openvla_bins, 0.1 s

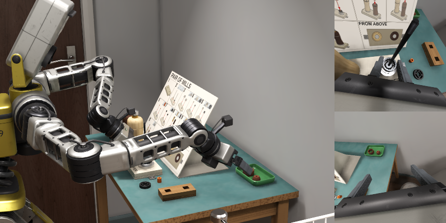R 186 151 1520, 56 46 69, 68 21 -70, 110. L -75 145 1829, 76 62 21, 2 31 -95, 37. Base. Camera 773, -2 -95 -31

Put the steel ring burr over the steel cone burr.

128 128 128 128 128 128 255 128 129 128 128 128 128 61 128 128 128
